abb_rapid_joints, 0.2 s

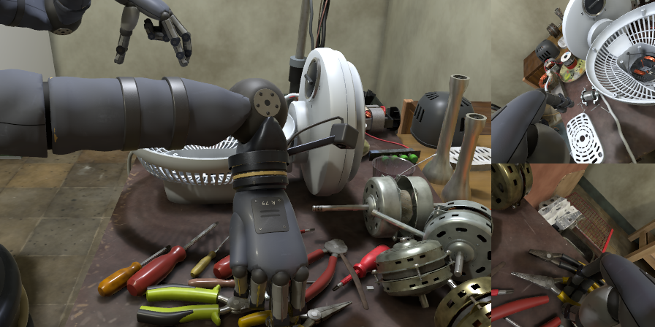R joints 80 7 -82 28 -136 93 -77, 719 -253 15, 0 2 -100, 14 -99 -2, 7, tips 14 36 124, 23 59 125, 5 57 125, -10 42 56, -22 41 51. L joints 62 49 -42 121 53 -101 51, 518 219 171, 0 0 -100, -100 0 0, 96, tips 15 12 123, 24 -105 124, 6 -106 125, -10 -40 66, -21 -39 60. Torso joints 292. Camera 666 -646 396, 3 89 -45, 100 -2 2
T_ROB_R: MoveAbsJ [79.8,7.2,-82.1,28.2,-135.6,92.6,-76.5], vmax, fine, tool0;
T_ROB_R: g_MoveTo 6.6;
T_ROB_R: Set_thumb [14.2,36.1,124.1];
T_ROB_R: Set_index [23.0,58.5,125.0];
T_ROB_R: Set_middle [5.4,56.8,125.2];
T_ROB_R: Set_ring [-9.7,42.1,56.4];
T_ROB_R: Set_little [-21.7,40.9,51.4];
T_ROB_L: MoveAbsJ [61.8,48.7,-42.2,121.2,53.3,-100.6,51.4], vmax, fine, tool0;
T_ROB_L: g_MoveTo 96.0;
T_ROB_L: Set_thumb [15.0,12.3,123.0];
T_ROB_L: Set_index [23.9,-105.4,124.4];
T_ROB_L: Set_middle [5.9,-106.2,125.3];
T_ROB_L: Set_ring [-10.0,-40.0,66.4];
T_ROB_L: Set_little [-21.1,-38.7,59.9];
Set_torso [292.1];

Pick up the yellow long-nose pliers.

T_ROB_R: MoveAbsJ [80.3,7.6,-82.1,29.2,-135.5,93.3,-76.3], vmax, fine, tool0;
T_ROB_R: g_MoveTo 0.0;
T_ROB_R: Set_thumb [16.7,55.8,116.7];
T_ROB_R: Set_index [21.6,49.0,121.4];
T_ROB_R: Set_middle [5.4,48.1,120.8];
T_ROB_R: Set_ring [-9.8,41.5,56.5];
T_ROB_R: Set_little [-21.1,40.5,51.7];
T_ROB_L: Set_thumb [15.0,12.0,123.1];
T_ROB_L: Set_index [23.6,-105.5,124.3];
T_ROB_L: Set_middle [5.5,-106.2,125.3];
T_ROB_L: Set_ring [-10.1,-40.3,67.1];
T_ROB_L: Set_little [-20.7,-38.6,59.7];
